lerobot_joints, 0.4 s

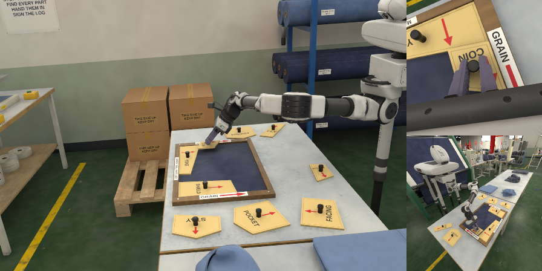R joints -25 101 100 99 119 66 -77, 856 -226 46, 62 -8 -78, -13 -99 0, 16. Torso joints 537. Base. Camera 899 1260 647, -1 -93 -36, -100 4 -7
{"j1.pos": -25.1, "j2.pos": 101.5, "j3.pos": 99.6, "j4.pos": 99.2, "j5.pos": 118.7, "j6.pos": 65.5, "j7.pos": -76.9, "grip.pos": 15, "t1.pos": 537.1, "forward.pos": 0.0, "left.pos": 0.0, "turn_left.pos": 0.0}

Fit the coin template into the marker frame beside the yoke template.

{"j1.pos": -25.2, "j2.pos": 101.0, "j3.pos": 100.1, "j4.pos": 99.3, "j5.pos": 119.4, "j6.pos": 65.3, "j7.pos": -77.4, "grip.pos": 0, "t1.pos": 537.1, "forward.pos": 0.1, "left.pos": 0.0, "turn_left.pos": 0.0}
